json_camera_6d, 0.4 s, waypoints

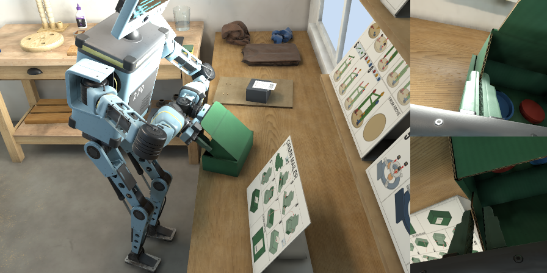R 19 42 1688, 75 65 14, 35 -57 74, 16. L 90 -66 1853, 93 33 -17, -33 53 -78, 2. Base. Camera 1938, -4 -81 -58
{"right": {"position": [0.019, 0.042, 1.688], "rotation": [-0.565, 0.504, 0.653, 0.353, -0.568, 0.744], "gripper": 0.016}, "left": {"position": [0.090, -0.066, 1.853], "rotation": [0.169, -0.779, -0.604, -0.333, 0.532, -0.779], "gripper": 0.002}, "base": [0.000, 0.000, 0.000]}

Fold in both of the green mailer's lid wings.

{"right": {"position": [-0.014, 0.035, 1.664], "rotation": [-0.673, 0.416, 0.611, 0.327, -0.573, 0.751], "gripper": 0.016}, "left": {"position": [0.090, -0.066, 1.854], "rotation": [0.183, -0.778, -0.601, -0.335, 0.526, -0.782], "gripper": 0.000}, "base": [-0.001, 0.001, 0.001]}
